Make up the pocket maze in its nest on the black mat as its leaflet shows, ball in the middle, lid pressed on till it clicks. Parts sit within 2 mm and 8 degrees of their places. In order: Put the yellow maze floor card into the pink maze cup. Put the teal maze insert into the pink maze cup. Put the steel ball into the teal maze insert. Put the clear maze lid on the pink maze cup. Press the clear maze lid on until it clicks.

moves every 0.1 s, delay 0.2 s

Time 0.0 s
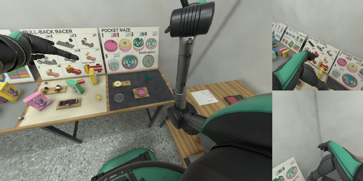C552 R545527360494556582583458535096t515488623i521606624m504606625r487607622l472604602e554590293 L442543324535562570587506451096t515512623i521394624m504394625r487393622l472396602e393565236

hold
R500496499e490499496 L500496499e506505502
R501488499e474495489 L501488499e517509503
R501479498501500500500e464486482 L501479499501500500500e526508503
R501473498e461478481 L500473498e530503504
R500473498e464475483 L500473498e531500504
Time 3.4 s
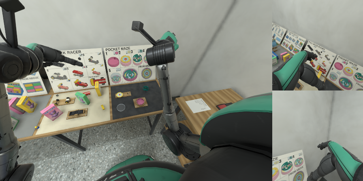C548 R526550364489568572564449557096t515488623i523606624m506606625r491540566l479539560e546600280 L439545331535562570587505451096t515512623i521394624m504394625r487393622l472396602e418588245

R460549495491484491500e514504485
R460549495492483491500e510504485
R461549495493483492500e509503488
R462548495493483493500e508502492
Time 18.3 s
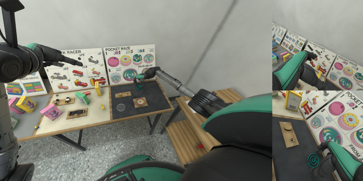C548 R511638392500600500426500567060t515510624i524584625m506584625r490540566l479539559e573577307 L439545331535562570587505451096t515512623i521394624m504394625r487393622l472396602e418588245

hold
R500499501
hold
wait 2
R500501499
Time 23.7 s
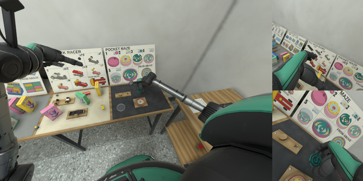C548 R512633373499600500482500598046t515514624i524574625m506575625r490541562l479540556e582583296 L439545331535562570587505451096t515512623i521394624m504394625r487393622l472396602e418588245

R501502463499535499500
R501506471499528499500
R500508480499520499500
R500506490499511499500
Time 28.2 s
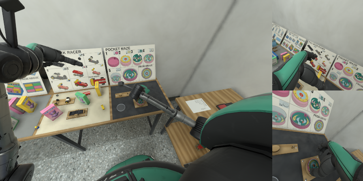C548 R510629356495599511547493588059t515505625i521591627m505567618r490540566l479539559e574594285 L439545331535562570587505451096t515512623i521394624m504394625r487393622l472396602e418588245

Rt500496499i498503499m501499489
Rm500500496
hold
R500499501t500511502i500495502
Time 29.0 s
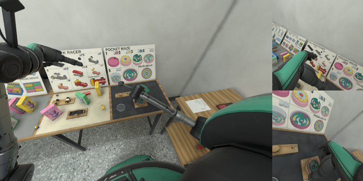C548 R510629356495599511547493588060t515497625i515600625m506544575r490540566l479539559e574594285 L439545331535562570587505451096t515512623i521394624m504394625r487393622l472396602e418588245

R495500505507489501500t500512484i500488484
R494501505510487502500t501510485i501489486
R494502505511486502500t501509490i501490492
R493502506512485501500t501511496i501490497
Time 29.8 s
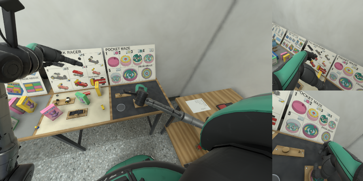C548 R505630361486595530517473595018t517524607i517569608m506544575r490540566l479539559e583591284 L439545331535562570587505451096t515512623i521394624m504394625r487393622l472396602e418588245

R491504509508483495500t500499499i500498499
R491504510506482494500t500500498i501492497m500500498r500500499l500500499
R491504510504482493500t500501500i500499500m500500499r500500501l500500501
R491504510503482492500t500502500i500499500r499500500l500500501
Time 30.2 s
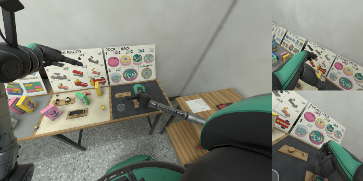C548 R502631364483591538495460592008t518530607i518563608m506544575r490540566l479539559e587587285 L439545331535562570587505451096t515512623i521394624m504394625r487393622l472396602e418588245

R491504510503482492500t501507498i501496498m500500498r500500498l500500498
R491505509502482492500t500501500i500501500m500500501r499500500l500499500
R491505509500482492500t500500501r500500501l500500501
R492505509497482491500i499504502l500500501
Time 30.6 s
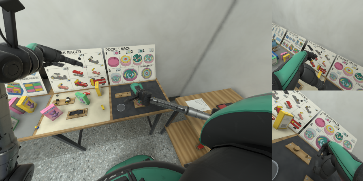C548 R497633369482590539464457583004t518532606i519559606m506544573r490540565l479539559e588583291 L439545331535562570587505451096t515512623i521394624m504394625r487393622l472396602e418588244

R492506509493483490500
R493506509490483489500
R494505509488484489500
R495505509487485490500
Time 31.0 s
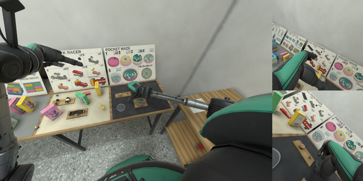C548 R493636372485594531439466572005t518532607i518561608m506544574r490540566l478539560e587576300 L439545331535562570587505451096t515512623i521394624m504394625r487393622l472396602e418588245

R495505507487485491500
R496505506487486493500
R496505505489488494500
R497504503492490496500
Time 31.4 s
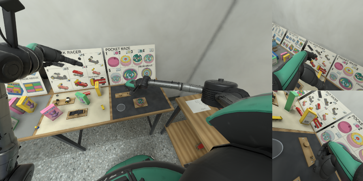C548 R491639375494599513421488560005t518532607i518562608m506544574r490540566l478539560e580564312 L439545331535562570587505451096t515512623i521394624m504394625r487393622l472396602e418588244

R498503500495493498500
R499502499497496500500e494499503
hold
R500500500
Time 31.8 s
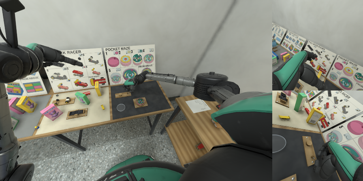C548 R490641376499600500413499549005t518532607i518562608m506544574r490540566l478539560e572562316 L439545331535562570587505451096t515512623i521394624m504394625r487393622l472396602e418588244

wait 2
R499500499
R497501498500500499500
R496503497
R497504498500499499500
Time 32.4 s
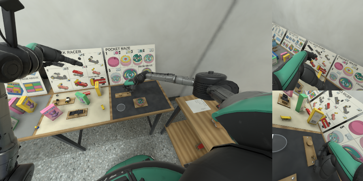C548 R490641376499600499412500548005t518532607i518562608m506544574r490540566l478539560e572561317 L439545331535562570587505451096t515512623i521394624m504394625r487393622l472396602e418588245

R499505499
R500505500
R501505500
R500505500
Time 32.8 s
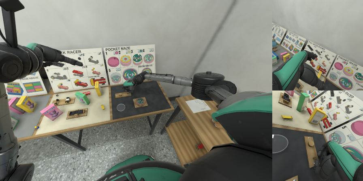C548 R489642375500600499412501547005t518532607i518562608m506544574r490540566l478539560e570562317 L439545331535562570587505451096t515512623i521394624m504394625r487393622l472396602e418588245

R500504500
R500503500
R500502500
R500502500
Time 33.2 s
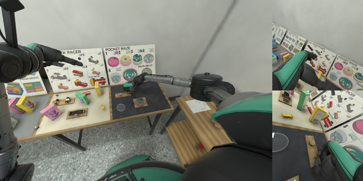C548 R489645375500600499412501547005t518532607i518562608m506544574r490540566l478539560e569563317 L439545331535562570587505451096t515512623i521394624m504394625r487393622l472396602e418588245

R500499500
hold
hold
hold
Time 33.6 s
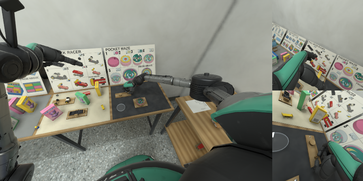C548 R489645376500600499412501547005t518532606i518562608m506544574r490540566l478539560e569563317 L439545331535562570587505451096t515512623i521394624m504394625r487393622l472396602e418588245

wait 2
Rt500505500i501495500
hold
Ri501495500
Ri500495500
Ri500495500
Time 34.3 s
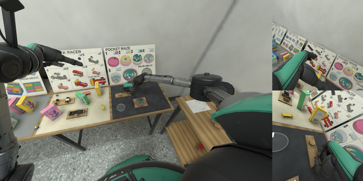C548 R489645376500600499412501547002t518535607i519559608m506544574r490540566l478539560e569563317 L439545331535562570587505451096t515512623i521394624m504394625r487393622l472396602e418588245

Rt500501500i500495500
Rt500500499i500498499
R500501500t501505496i502494496m500500498r500500498l501500498
Rt501510493i502491493m500500497r500500497
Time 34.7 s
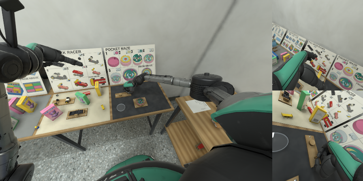C548 R489645376500600499412501547000t518537607i519554609m506544574r490540566l478539560e569563317 L439545331535562570587505451096t515512623i521394624m504394625r487393622l472396602e418588245

Rt501512493i502489493m500500497r500500497l501500497
Rt501513493i501488492m500500497r500500497
R500501499m500500497r500500497l501500497
Rm500500497r500500497
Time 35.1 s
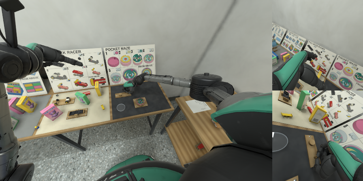C548 R489645376500600499412501547000t518537606i521553608m506544571r490540563l479539557e569563317 L439545331535562570587505451096t515512623i521394624m504394625r487393622l472396602e418588244

Rm500500497r500500497l500500498
Rm500500497r500501497l500500498
hold
Rm500500497r500501498l500501498
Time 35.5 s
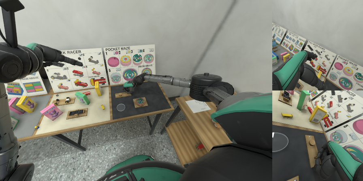C548 R489645376500600499412501547000t517537606i519553608m506544567r490540560l479539554e569563317 L439545331535562570587505451096t515512623i521394624m504394625r487393622l472396602e418588245

hold
hold
Rt503513493m500501499r499501499l500501499
hold
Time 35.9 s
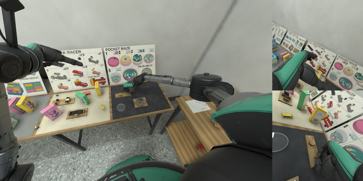C548 R489645376500600499412501547000t517537606i519553608m506544564r490541557l479540552e569563317 L439545331535562570587505451096t515512623i521394624m504394625r487393622l472396602e418588245

hold
R500498500t502512494r500502499l500501500
R501495500
R501492500t502511494i502489493
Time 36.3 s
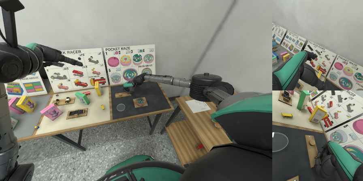C548 R489645376500600499412501547000t517537606i519553608m506545563r490542556l478541551e569563317 L439545331535562570587505451096t515512623i521394624m504394625r487393622l472396602e418588245

R500490500t501507496i501493495
R500489500t501506497i501494496
R501489500500501500500
R505489496500502500500
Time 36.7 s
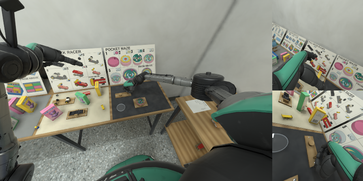C548 R489642376500600499412501547000t518537606i519553608m506545563r490543556l478542551e570562317 L439545331535562570587505451096t515512623i521394624m504394625r487393622l472396602e418588244

R511489490500504500500
R519491482500507500500
R525493476499510500500t501507496i501493496
R530496471499512500500t501509496i501492495
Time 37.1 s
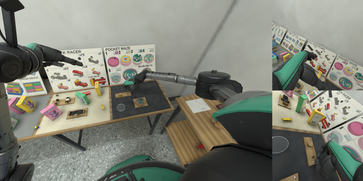C548 R491638374500600499413501550000t518537607i519553608m506545563r490543556l478542551e575559316 L439545331535562570587505451096t515512623i521394624m504394625r487393622l472396602e418588244

R532498470500513500500t502510495i502491494
R531501471500512500500t501511494i502490493
R528504473499511500500t502512493i503488493
R522507479499509500500t502513492i503488492
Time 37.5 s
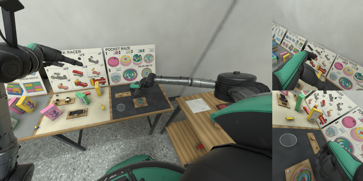C548 R503636363500600499422501563000t518537607i519553608m506545563r490543556l478542551e590556310 L439545331535562570587505451096t515512623i521394624m504394625r487393622l472396602e418588245

R515509486499507500500i502488492
R507507493500504500500
hold
hold
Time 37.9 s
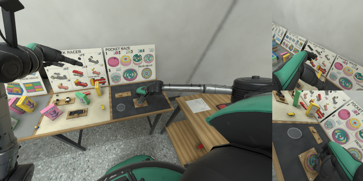C548 R513638355500600499431501573000t518537607i519553608m506545563r490543556l478542551e599555304 L439545331535562570587505451096t515512623i521394624m504394625r487393622l472396602e418588245

hold
R500501501
R499502501
R499503501
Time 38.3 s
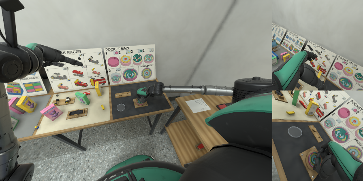C548 R513639354500600499432501574000t518537607i519553608m506545563r490543556l478542551e600556303 L439545331535562570587505451096t515512623i521394624m504394625r487393622l472396602e418588245

R499504501
R500504501
R500504500
hold
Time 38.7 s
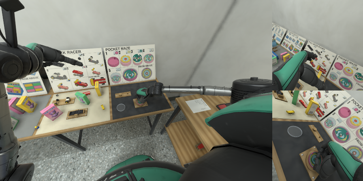C548 R513641354500600499432501574000t518537607i519553608m506545563r490543556l478542551e599556304 L439545331535562570587505451096t515512623i521394624m504394625r487393622l472396602e418588245

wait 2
Rt501507496i501494496
Rt500499500i500499500
Ri500501500
Rt500498500i500502500
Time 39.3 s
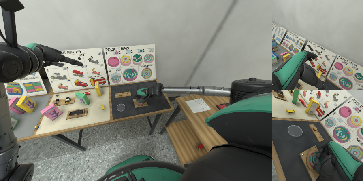C548 R513642354500600499432501574000t518537607i519553608m506545563r490543556l478542551e599557304 L439545331535562570587505451096t515512623i521394624m504394625r487393622l472396602e418588245

Rt500497500i500503500
Rt500494501i499508500m500499505r500498504l501498502
Rt500497500m500498507l500499503
Rm500499507r500498507l501498505
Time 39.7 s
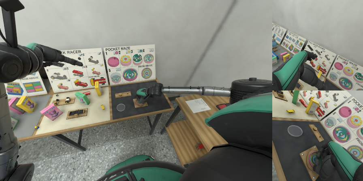C548 R513642354500600499432501574001t518534607i519556608m506545563r490543556l478542551e599557304 L439545331535562570587505451096t515512623i521394624m504394625r487393622l472396602e418588245

Rt499501499m500500506r500500504l500500504
Rr500500504l500500502
Rl500500502
Rm500500501r500500502
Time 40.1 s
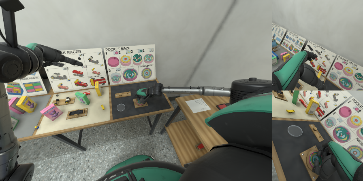C548 R513642354500600499432501574006t518532606i518562608m506543572r490541563l478540556e599557304 L439545331535562570587505451096t515512623i521394624m504394625r487393622l472396602e418588245

Rr500500502
Rl501500501
Rr500499501
R500498500l500500501
R500496500l500499501
R497492498503502502500t500494500i499505499
R492488495509506506500t499490501i498511499
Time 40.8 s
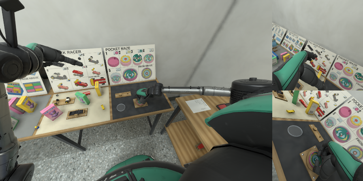C548 R513641354500600499432501574005t517532606i518562608m506543574r490540566l478540559e599557304 L439545331535562570587505451096t515512623i521394624m504394625r487393622l472396602e418588245

R485487491515510510500t499487502i498515500
R478489488519513514500t498490502e503527480
R474492486521514516500t498494500i499505500e497540474
R469493485516517516500t499497499e486547477
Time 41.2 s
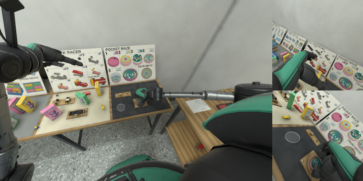C548 R508637353491599514441483579024t516520608i516575608m506543574r490540566l479539559e601559301 L439545331535562570587505451096t515512623i521394624m504394625r487393622l472396602e418588245

R460494484507521513500t500499499e470549485
R454496486494524507500e451547497
R453499488481525497500t501500500e435539509
R458504490474521490500e429528515
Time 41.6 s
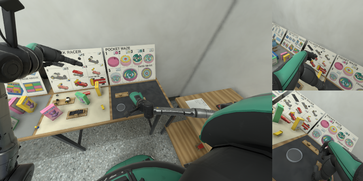C548 R494634347479592534468461587029t515516607i516578608m506543574r490540566l479539559e595576292 L439545331535562570587505451096t515512623i521394624m504394625r487393622l472396602e418588245

R467507492474516488500e434517514
R480506495481511490500e453507509
R492503497490505495500
hold
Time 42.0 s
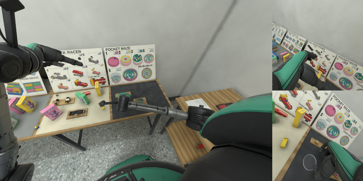C548 R480637342497600505493495600029t516516607i516578608m506543574r490540566l479539559e569588296 L439545331535562570587505451096t515512623i521394624m504394625r487393622l472396602e418588245

hold
hold
Rt500499501i500501502m500500501
Rt501495508i500507510m499501512
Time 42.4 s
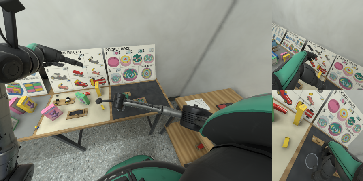C548 R478637342500600499495501600029t516516607i516578608m506543574r490540566l479539559e563589297 L439545331535562570587505451096t515512623i521394624m504394625r487393622l472396602e418588245

Rt501486515i502517516m498510532
Rt498478514i505523513m499539546
Rt499479507i507517505m501559536
Ri506505500m502543516
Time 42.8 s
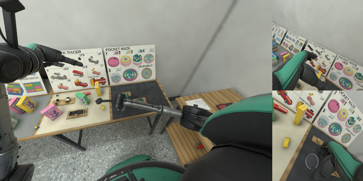C548 R478637342500600499495501600049t517506620i517593623m505548599r490540566l479539559e563589297 L439545331535562570587505451096t515512623i521394624m504394625r487393622l472396602e418588244

Rt500495499i503502499m502525501
Rt499497499m500510499
hold
hold
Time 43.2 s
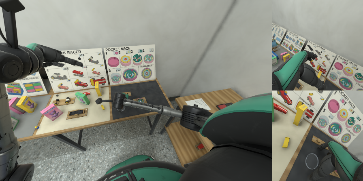C548 R478637342500600499495501600096t516489623i523601626m506602625r490540566l479539559e563589297 L439545331535562570587505451096t515512623i521394624m504394625r487393622l472396602e418588244

Rm500501500
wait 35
R499501500t500508502i501500500m500498500
R499502500t500514502i501495500m500492500
R499504499t500516501i500491499m500488500
R500505499i500494499m500488500
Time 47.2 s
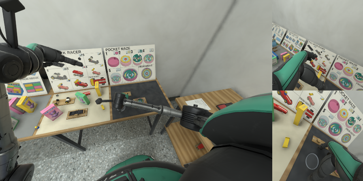C548 R478638342500600499495501600096t515492624i524600626m506605625r490540566l479539559e563589297 L439545331535562570587505451096t515512623i521394624m504394625r487393622l472396602e418588244

R500506499t500504500i500496498m500495500
R500506499i500500499m500495500
R500506498501499500500i500497500m500496500
R500506498
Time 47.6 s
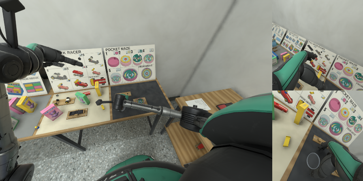C548 R478640341500600499495501600072t515505624i524591626m506593625r490540566l479539559e563590297 L439545331535562570587505451096t515512623i521394624m504394625r487393622l472396602e418588244

R500505499
R500503499
R500501496
R500500491
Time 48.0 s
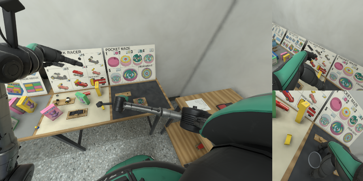C548 R478642341500600500494500600069t515505625i523589626m506589625r490540566l479539559e563590296 L439545331535562570587505451096t515512623i521394624m504394625r487393622l472396602e418588244

R501500486
R501500482
R501500479
R501499477
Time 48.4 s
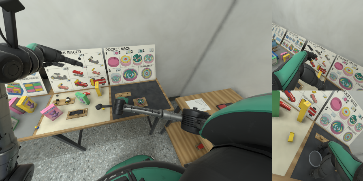C548 R478642336500600500494500600069t515505625i523589626m506589625r490540566l479539559e564591295 L439545331535562570587505451096t515512623i521394624m504394625r487393622l472396602e418588244

R502500476
R501500477e503503496
R501500478
R500499481
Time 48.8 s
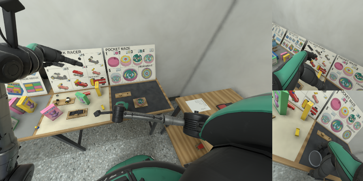C548 R479642327500600501494499600069t515505625i523589626m506589625r490540566l479539559e565593291 L439545331535562570587505451096t515512623i521394624m504394625r487393622l472396602e418588244

R500500484
R500500488
hold
R500500500501500501500
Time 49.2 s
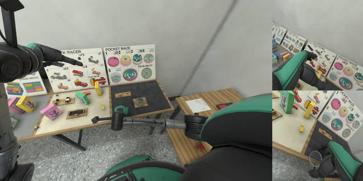C548 R479642319500600501494499600069t515505625i523589626m506589625r490540566l479539559e566594290 L439545331535562570587505451096t515512623i521394624m504394625r487393622l472396602e418588245

R500501502505500502500
R500502501509500502500
R501502500510500502500
R501502499509500502500
